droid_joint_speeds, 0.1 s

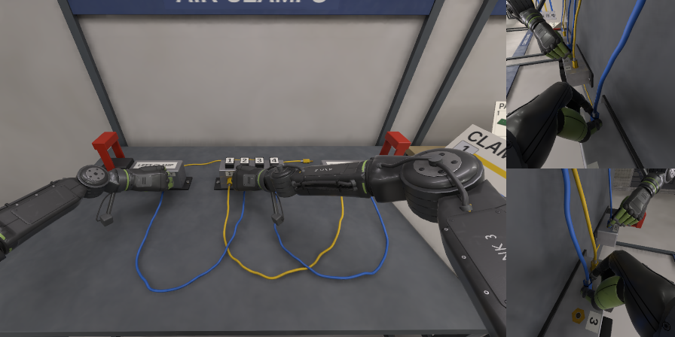R joints 93 14 -122 72 13 -8 29, 664 26 52, 81 1 -59, -2 100 0, 1, tips 19 37 123, 16 61 126, 7 45 63, -10 43 55, -22 42 51. L joints 66 52 -74 69 128 -33 -126, 660 289 54, 81 -2 -59, 3 100 0, 1, tips 21 -35 124, 16 -59 126, 7 -45 63, -10 -43 56, -22 -42 50. Torso joints 369. Base. Head 0 37. Camera 102 2 532, 80 0 -60, 0 -100 0

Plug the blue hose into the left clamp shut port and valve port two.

[0.02, 0.03, 0.01, 0.09, -0.01, -0.06, 0.00, 1.00, -0.001, -0.101, 0.030, -0.020, 0.122, 0.031, 0.000, 0.000, 0.000, 0.000, 0.000, 0.000, 0.000, 0.000, 0.000, 0.19, 0.07, -0.36, 0.10, 0.27, 0.16, -0.10, 1.00, 0.000, 0.112, 0.030, -0.026, -0.111, 0.031, 0.000, 0.000, 0.000, 0.000, 0.000, 0.000, 0.000, 0.000, 0.000, -0.003, 0.005, 0.000, 0.00, 0.00, 0.00]
